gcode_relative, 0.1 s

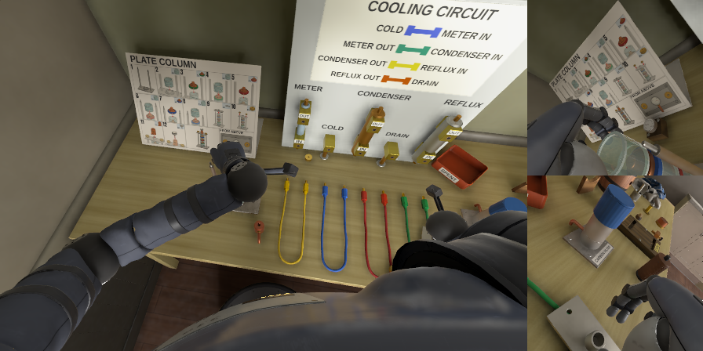R 150 -553 61, -2 -5 -100, -31 -95 5, 38, tips 15 20 124, 24 73 125, 6 73 125, -10 40 66, -21 39 59. L 470 -26 205, 22 19 -96, -98 2 -22, 49, tips 15 -14 124, 24 -77 125, 6 -78 125, -10 -42 56, -22 -41 51. Base. Head -15 60. Camera 115 -18 753, 49 -13 -86, -27 -96 0

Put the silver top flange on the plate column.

T1 G91 G1 X0.2 Y0.3 Z-4.1 A0.0 B0.0 C0.0 S38.2
T2 G91 G1 X0.4 Y0.0 Z-2.1 A0.0 B0.0 C0.0 S33.7
